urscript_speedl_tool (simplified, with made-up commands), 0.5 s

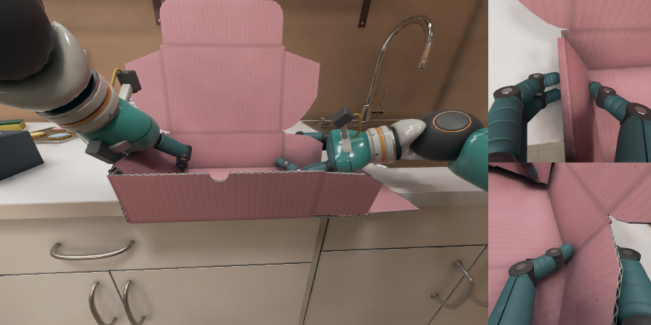R 76 142 334, -87 32 37, 20 -46 86, 2, tips 0 -4 142, 12 20 148, -12 12 145. L -142 128 290, 8 71 70, 100 -2 -9, 33, tips 0 32 145, 12 -19 145, -12 -18 144. Base. Head -3 24. Camera 1071, 0 40 92, 100 0 0

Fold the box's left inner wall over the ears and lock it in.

right: speedl(in_tool([0.000, 0.000, 0.000, 0.00, 0.00, 0.00]), a=5)
right: rq_move(254)
right: set_thumb([0.000, 0.011, -0.004])
right: set_index([0.000, -0.010, -0.003])
right: set_middle([0.000, -0.010, -0.003])
left: speedl(in_tool([0.003, 0.000, -0.004, 0.00, 0.00, 0.00]), a=5)
left: rq_move(225)
left: set_thumb([0.000, -0.015, -0.003])
left: set_index([0.000, 0.012, -0.001])
left: set_middle([0.000, 0.011, -0.002])
set_base([0.000, 0.000, 0.000])
set_head([0.00, 0.00])
